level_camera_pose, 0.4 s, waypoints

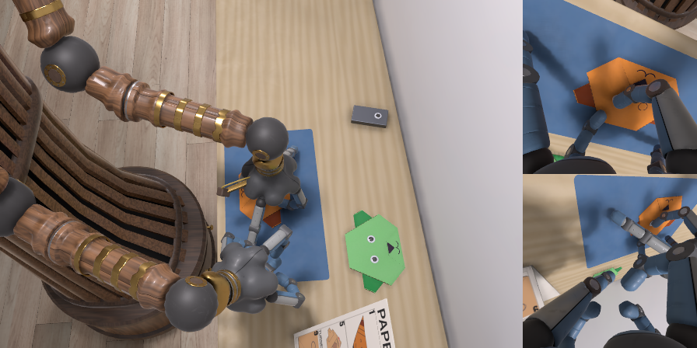R -30 968 316, 43 76 48, 52 -64 56, 15, tips 0 0 179, 34 0 132, 0 34 132, -34 0 132. L -37 1071 500, 0 100 0, -93 0 38, 23, tips 0 21 160, 146 0 157, 0 -22 163, -144 0 159. Base. Camera 1077, -5 88 47, 100 6 0
R492742329543576548552436556015t500500500i500500500m500500500r500500500 L491768375500600500407500538023t500500500i500500500m500500500r500500500 B500500500

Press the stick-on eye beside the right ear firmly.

R493742329543576548552436556015t500499500 L492765376500600500408500538027t500502504i501500500r498500498
